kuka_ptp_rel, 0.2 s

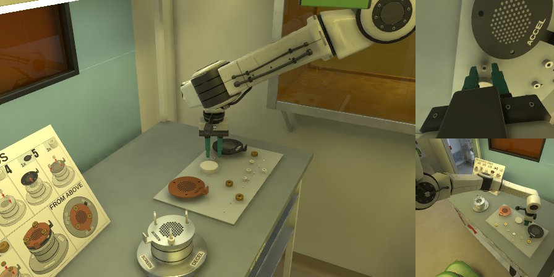R joints -8 61 100 67 -66 -71 6, 753 -283 40, 0 0 -100, -95 -31 0, 28. Torso joints 551. Base. Camera 397 835 688, 29 -85 -45, -95 -32 0

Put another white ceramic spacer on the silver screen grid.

PTP_REL {A1 0.29, A2 -0.78, A3 -0.05, A4 -1.43, A5 0.33, A6 0.76, A7 0.85}
